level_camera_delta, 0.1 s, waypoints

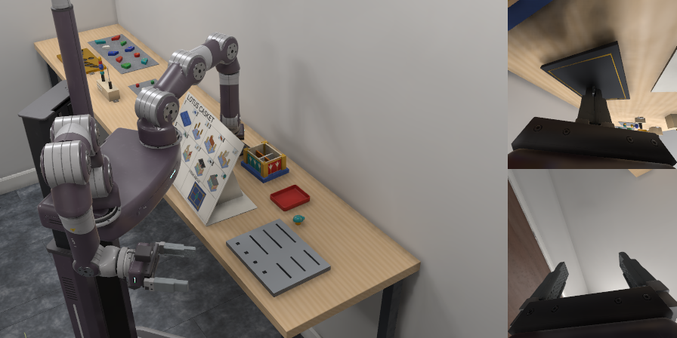R -173 962 1019, 99 7 -8, 9 -5 99, 94. L -112 1223 1991, -3 79 61, -100 0 -5, 4. Base. Camera 1238, -1 56 83, 100 2 0

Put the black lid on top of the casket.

R500500499500499500500 L500470500499501500496 B500500500
